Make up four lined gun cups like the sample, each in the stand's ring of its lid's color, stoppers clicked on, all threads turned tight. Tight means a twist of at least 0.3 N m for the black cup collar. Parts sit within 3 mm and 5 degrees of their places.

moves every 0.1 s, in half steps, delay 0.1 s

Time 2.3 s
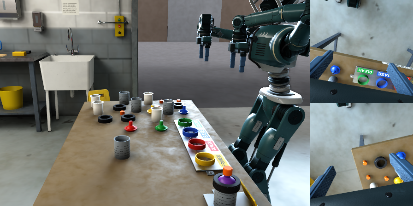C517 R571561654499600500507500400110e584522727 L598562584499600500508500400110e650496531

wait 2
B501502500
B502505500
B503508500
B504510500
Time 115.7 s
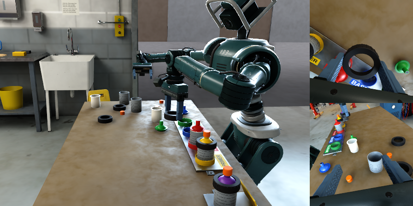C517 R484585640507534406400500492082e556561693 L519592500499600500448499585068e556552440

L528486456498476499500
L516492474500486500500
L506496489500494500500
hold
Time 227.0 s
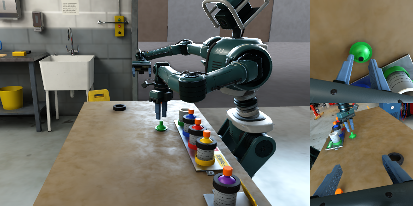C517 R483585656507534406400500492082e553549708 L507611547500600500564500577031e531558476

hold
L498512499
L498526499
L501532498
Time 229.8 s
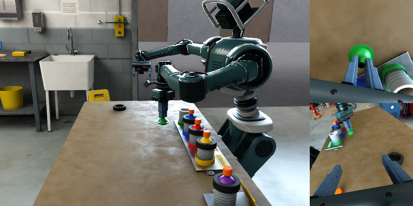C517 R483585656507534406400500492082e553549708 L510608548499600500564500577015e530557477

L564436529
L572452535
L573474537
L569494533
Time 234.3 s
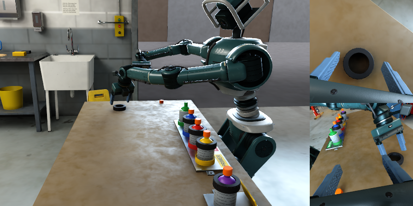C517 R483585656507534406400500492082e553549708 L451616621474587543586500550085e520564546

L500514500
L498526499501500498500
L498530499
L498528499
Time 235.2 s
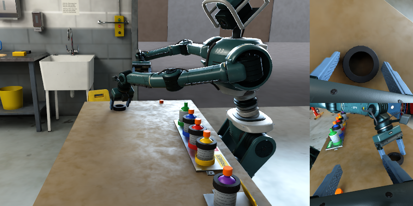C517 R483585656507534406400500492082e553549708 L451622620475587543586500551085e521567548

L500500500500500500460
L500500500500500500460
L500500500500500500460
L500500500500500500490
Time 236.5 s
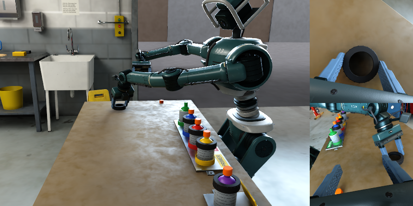C517 R483585656507534406400500492082e553549708 L451620620475586544587500550067e521567548

R501500498 L542452470500518500500
R506502489500498500500 L561448457500518500500
R513506477 L573448448500516500500
R524512458500496500500 L581450442500516500500
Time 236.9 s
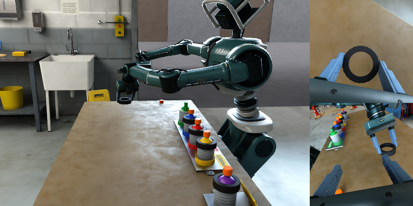C517 R484586654508534406400500491082e553549708 L461610614479586546592501540067e517565531

R535518438500492500500e509498505 L585450440500518497500
R543522424500490500500e505498504 L585452440500520497500
R548526415500490500500e500502503 L585456440498522499500
R549526414500490500500e496506499 L586462439498522499500
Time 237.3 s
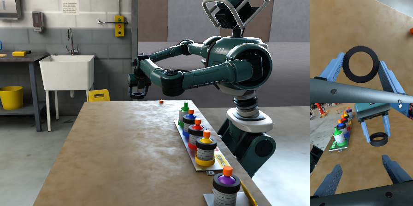C517 R492590640514534407401500485082e555549709 L480599601486586548596500527067e517562509

R551524412500488500500e488504496 L588466440500520500500
R551526412500488500500e481504492 L590474437500522500500
R551526412500488500500e476506488 L591480435500522497500
R551526412500490500500e470504486 L593488434500522497500
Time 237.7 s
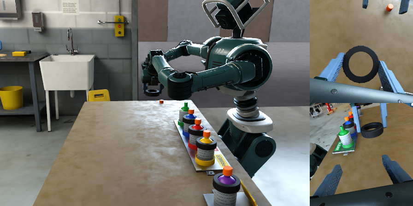C517 R503596620522534409403500477082e552550708 L499592587494586550599501511067e522561492

R551526412500490500500e462506480 L594494435500522500500
R549526414500488500500 L594498435498520499500
R549526414500488500500 L593500436498520499500
R549526414500490500500 L588500440500520497500
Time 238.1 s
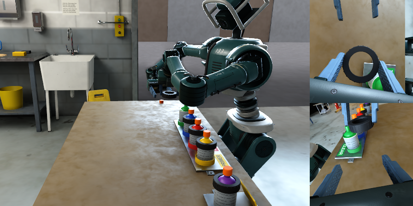C517 R514602600530534411405500468082e544552703 L520591573501587550600501496067e531561477

R551526412500490500500 L578502445500518497500
R551526412500490500500 L558502460500514500500
R548526415502490501500e441516442 L536500475500508500500
R543524422500490500500 L517500488
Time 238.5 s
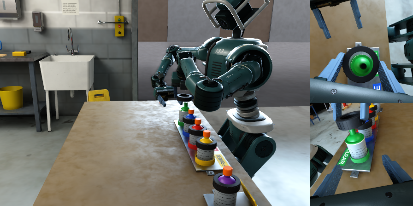C517 R526608581537534414408500460082e532557694 L535591563507587549599501484067e542562465

R540522429500492500500
R529516449500494500500
R517508470500496500500
R507504488
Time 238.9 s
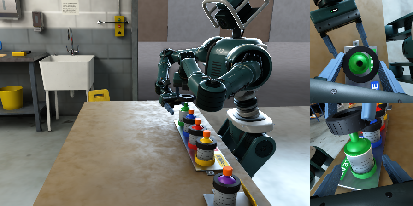C517 R534612567543534416411500455082e522561682 L536591562508587549599500484067e544561463

R503502497
hold
hold
R502502494 L500508500
R507506488 L500518500
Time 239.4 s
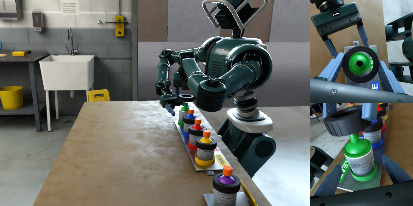C517 R534612566543534416411500455082e521562680 L536591562508587549599500484067e544561463

R511510480 L500530500501502498500
R513512474 L500536500
R512512476 L498532499
R510508485 L500522500
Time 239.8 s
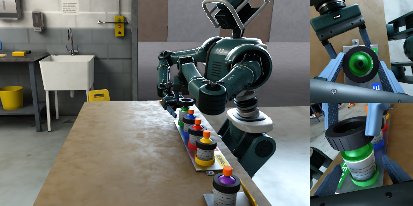C517 R537614561543534416411500454082e519565676 L536598562509586550598499483067e545565463

L500512500
R501500498
hold
R500500500501500498460
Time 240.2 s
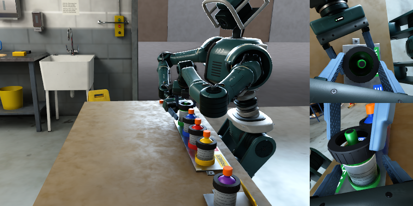C517 R538615560543534416411500455082e518565675 L536600562509586550599500483067e546566463

R500500500501500498460
R500500500500500500460
R500500500500500500460
R500500500500500500460
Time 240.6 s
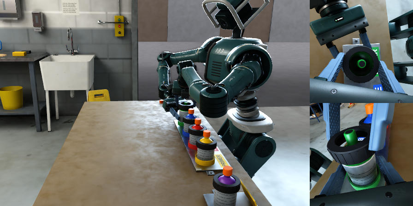C517 R538615560543534416411500455061e518565675 L536600562509586549599500483067e546566463

R500500500500500500490
R500500500500500500490
R500500500500500500490 L500508500
L500516500
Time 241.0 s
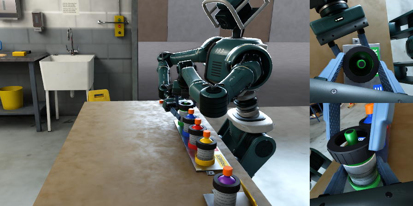C517 R538615560543534416411500455056e518565675 L536600562509586549599500483067e546566463

L500516500
L500514500
hold
R500500500 L502502501
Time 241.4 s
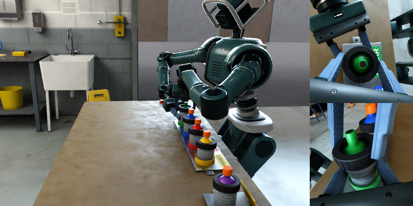C517 R538615560543534416411500454056e518565675 L536604562509587549599499483067e547568463

hold
hold
L500500500500500500519
hold
hold
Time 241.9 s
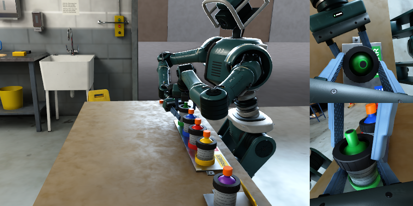C517 R538615560543534416411500455056e518565675 L536604562509587549599499483071e546568463

hold
hold
hold
L500500500496494502500
L497498500490484502500e484488510
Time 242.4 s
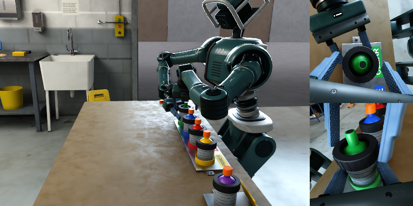C517 R538615560543534416411500455056e518565675 L536604562509587549599499484086e546568463

L496496499480470502500
L497496497472456500500
L497496497466448498500
L495498496464444494500
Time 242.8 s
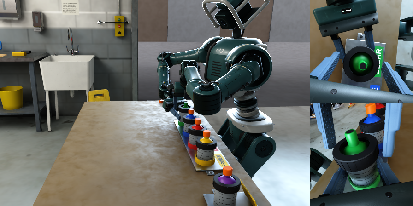C517 R538615560543534416411500455056e518565675 L536603562497594534600499510086e536564471

L498500496465444489500
L502502494467444486500
L504506495472452487500
L503510500482468490500
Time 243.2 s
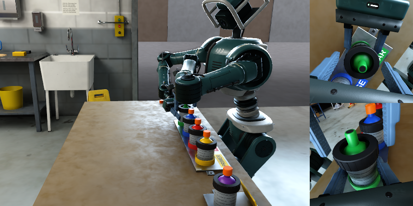C517 R538615560543534416411500455056e518565675 L535603561496599510589499546086e527561483

L502508501492458494500
L500504500497426497500e496498505
L500500500498400499500
L500500500501392498500
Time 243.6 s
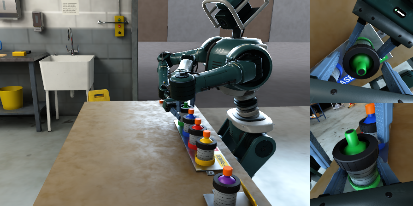C517 R538615560543534416411500455056e518565675 L536605561500600500564500577086e524560488

L500500500503416500460
L500500500500460500460
L502500501500490500460
L500500500500500500460
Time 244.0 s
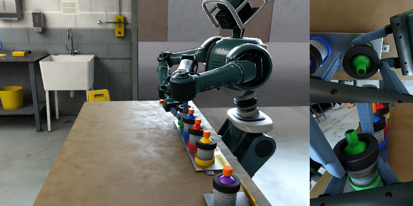C517 R538615560543534416411500455056e518565675 L536605561500600501510499599074e524561488

L500500500500500500460
L500500500500500500490
L500500500500500500490
L500502500500500500490
L500502500500524500500
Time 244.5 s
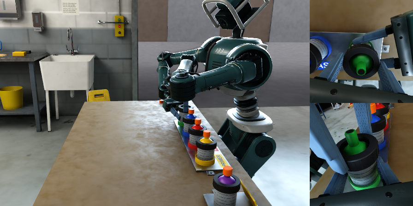C517 R538615560543534416411500455056e518565675 L536605561500600500510500600067e524561488

L500504500500566500500
L500504500500594500500
L500504500500602500500
L500504500500604500500
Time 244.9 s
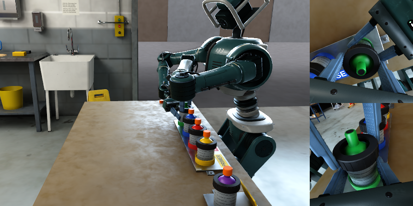C517 R538615560543534416411501455056e518565675 L536605561500600500565500576067e524560488

L500504500500604500500
L500504500500604500500
L501504498500604500500
L501504498500604500500
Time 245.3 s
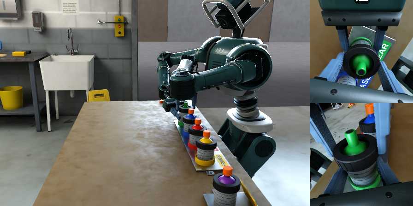C517 R538615560543534416411501455056e518565675 L536605561501600500599499517067e524560488

L500504500500604500500
L500504500500604500500
L498504499500602500500
L498504499500604500500
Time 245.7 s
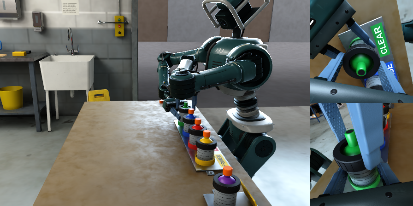C517 R538615560543534416411501455056e518565675 L536605561500600500582499443067e524559488

L498504499500604500500
L498504499500606500500
L498504499500604500500e500490497
L498502499500602500500
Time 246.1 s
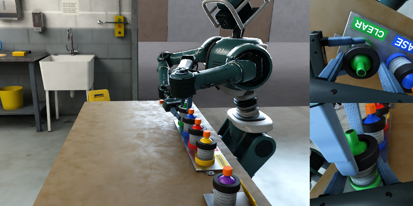C517 R538615560543534416411501455056e518565675 L536605561500600500517500401067e523558488

L500502500500604500500
L500502500500604500500
L500502500500604500500
L500502500500604500500
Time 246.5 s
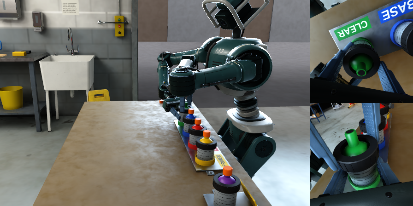C517 R538615560543534416411501455056e518565675 L536605560500600500434500424067e523557488

L500502500500602500500
L500502500500578500500
L500502500500538500500
hold
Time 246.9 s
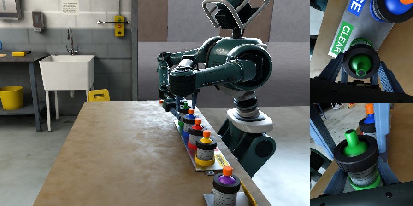C517 R538615560543534416411500455056e518565675 L536605560500600500404500470067e523556487

hold
L500502500500498500512
hold
hold
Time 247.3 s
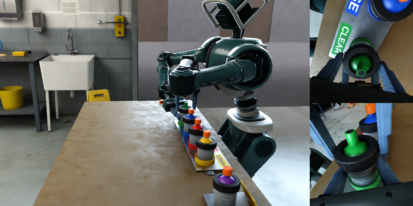C517 R538615560543534416411500455056e518565675 L536606560499600500404499471076e523556487

hold
L500500500500492500500
L500500500500454500500
L500500500500412500500
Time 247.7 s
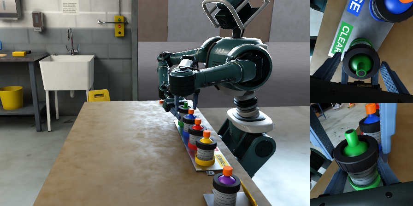C517 R538615560543534416411500455056e518565675 L536606560500600500407499464079e523556487

L500500500500394500500
L500500500500392500500e499498504
L500500500500392500500
L500500500500392500500
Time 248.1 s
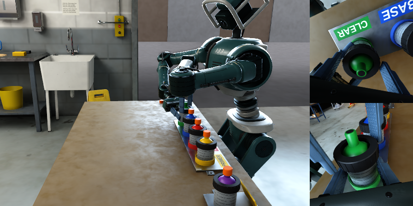C517 R538615560543534416411500455056e518565675 L536606560500600499460499408079e523557488

L500500500501390498500
L499500502501390498500
L500500500500390500500
L500500500500392500500
